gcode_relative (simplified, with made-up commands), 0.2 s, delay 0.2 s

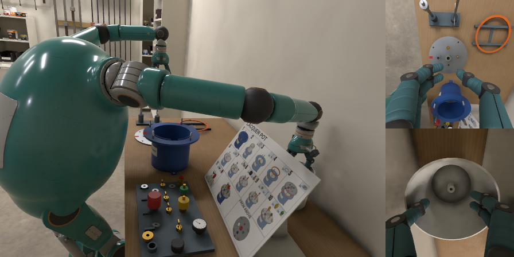R 510 -594 116, 1 -1 -100, -82 58 -1, 79, tips 0 -48 145, 12 47 147, -12 47 147. L 541 176 306, 0 0 -100, 80 -60 0, 24, tips 0 21 146, 12 -20 147, -12 -19 147. Base. Camera -352 -773 561, 73 57 -37, 64 -76 9

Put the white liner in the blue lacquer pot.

T1 G91 G1 X0.0 Y0.0 Z0.0 A0.0 B0.0 C0.0 S122.4
T1 M100 (thumb) 0.0 -12.0 -3.5
T1 M100 (index) 0.0 9.4 -2.8
T1 M100 (middle) 0.0 9.3 -2.5
T2 G91 G1 X0.0 Y0.0 Z0.0 A0.0 B0.0 C0.0 S24.3
